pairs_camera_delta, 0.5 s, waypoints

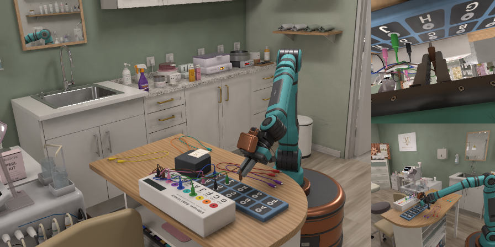R 218 189 1451, -60 75 -28, 63 22 -75, 11. Base. Camera 740, -6 -95 -32

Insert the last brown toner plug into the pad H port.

position x=+0 y=+39 z=+10 rotation rx=-0.1 ry=-0.1 rz=+0.1 grip=-11 | base forward=+0 left=+0 turn_left=+0.0
